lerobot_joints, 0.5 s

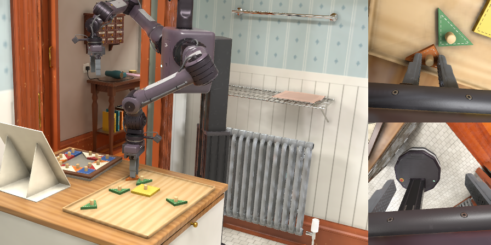R joints -41 142 60 114 -76 38 154, 423 -160 338, -4 3 -100, 10 -99 -4, 110. L joints 89 82 -121 117 -61 -14 94, 325 363 31, 0 0 -100, 46 89 0, 24. Torso joints 785. Base. Camera 631 2052 682, -27 -93 -25, -96 27 5
{"right_j1.pos": -40.6, "right_j2.pos": 141.7, "right_j3.pos": 59.7, "right_j4.pos": 113.8, "right_j5.pos": -76.5, "right_j6.pos": 37.7, "right_j7.pos": 154.0, "right_grip.pos": 100, "left_j1.pos": 89.1, "left_j2.pos": 82.1, "left_j3.pos": -121.5, "left_j4.pos": 117.2, "left_j5.pos": -60.6, "left_j6.pos": -14.4, "left_j7.pos": 93.9, "left_grip.pos": 22, "t1.pos": 785.0, "forward.pos": 0.0, "left.pos": 0.0, "turn_left.pos": 0.0}

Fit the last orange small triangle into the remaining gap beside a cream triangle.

{"right_j1.pos": -40.6, "right_j2.pos": 141.7, "right_j3.pos": 59.7, "right_j4.pos": 113.9, "right_j5.pos": -76.5, "right_j6.pos": 37.6, "right_j7.pos": 154.0, "right_grip.pos": 100, "left_j1.pos": 89.1, "left_j2.pos": 82.1, "left_j3.pos": -121.5, "left_j4.pos": 117.2, "left_j5.pos": -60.6, "left_j6.pos": -14.4, "left_j7.pos": 93.9, "left_grip.pos": 0, "t1.pos": 785.0, "forward.pos": 0.1, "left.pos": 0.1, "turn_left.pos": 0.0}
